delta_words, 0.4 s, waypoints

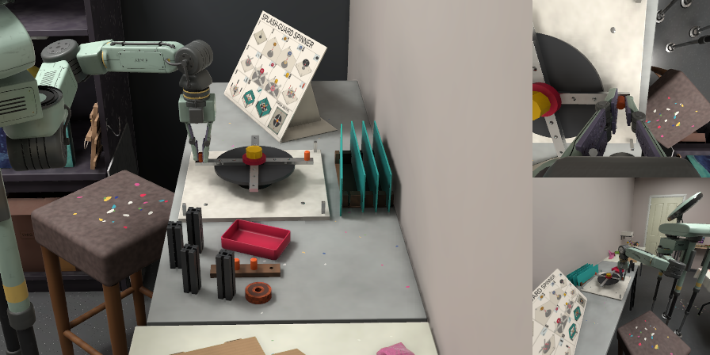R -176 827 1681, 0 100 0, -100 0 0, 11. Base. Camera 908, -1 47 88, 100 2 0

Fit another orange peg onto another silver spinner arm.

R up 1 tipaway 0 open 16 B500500500
